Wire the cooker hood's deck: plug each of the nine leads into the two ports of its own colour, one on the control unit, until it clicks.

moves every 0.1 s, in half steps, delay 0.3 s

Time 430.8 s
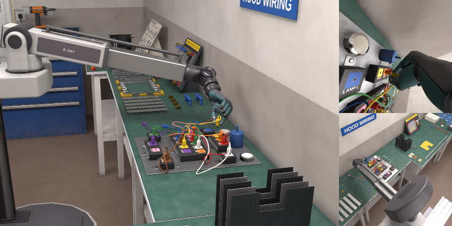C520 R550652648466564431590500456000t517538622i516561622m507532570r492528564l483531556e516611691

Rt500509497
Ri501492498r500501499
Rm500500501
Ri501493498
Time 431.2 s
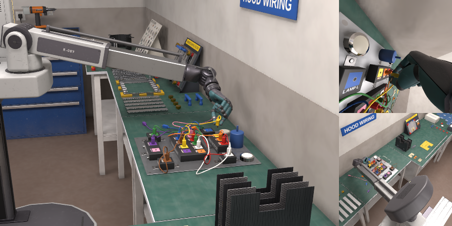C520 R550652648466564431590500456000t517538622i516561622m507532570r492528564l482531556e516611691

Rm500500502l501500502
hold
Rt499508497
hold
Rm500500501r500501500
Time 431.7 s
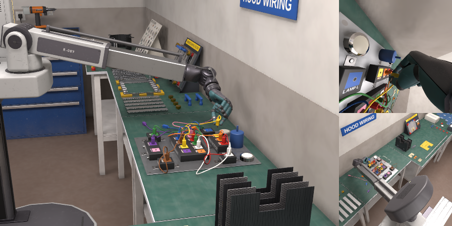C520 R550652648466564431590500456000t517538622i516562622m507532571r492529564l483531557e516611691

hold
hold
hold
R498522496
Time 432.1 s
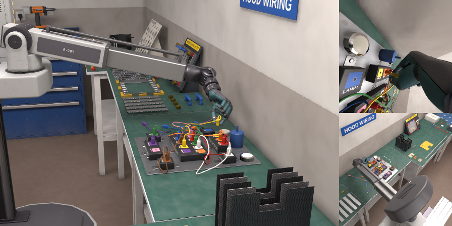C520 R550652648466564431590500456000t517538622i516562622m507532572r492529565l483531558e516611691

R496540492500500498500
R498534492
R502518494
R504512494
